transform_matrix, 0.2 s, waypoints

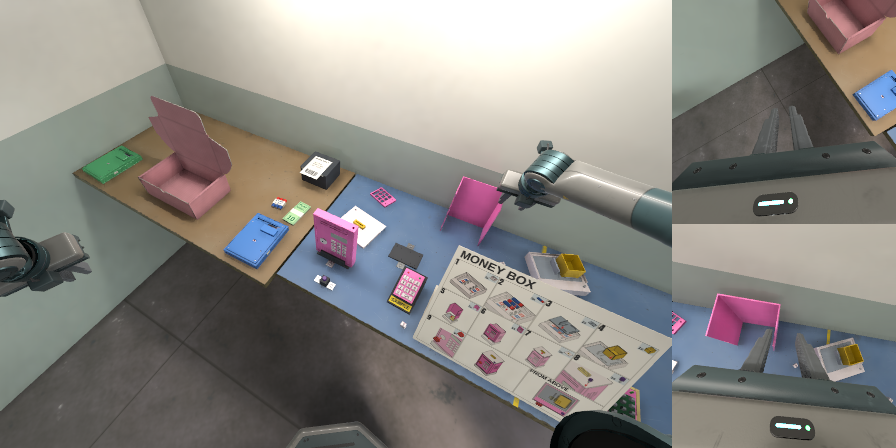R 676 -571 218, 44 -30 -85, -56 -83 0, 44. L 516 504 290, 43 25 -87, 52 -86 0, 20. Base. Camera 131 -7 856, 63 -7 -78, -10 -99 0
right matrix: 0.701 -0.564 0.437 0.676 -0.476 -0.826 -0.303 -0.571 0.531 0.004 -0.847 0.218; gripper: 0.044
left matrix: 0.744 0.515 0.426 0.516 0.448 -0.857 0.255 0.504 0.496 0.001 -0.868 0.290; gripper: 0.020
base: 0.000 0.000 0.000

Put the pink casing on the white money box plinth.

right matrix: 0.687 -0.575 0.445 0.692 -0.482 -0.818 -0.314 -0.562 0.544 0.002 -0.839 0.210
left matrix: 0.744 0.515 0.426 0.515 0.448 -0.857 0.254 0.504 0.497 0.002 -0.868 0.290
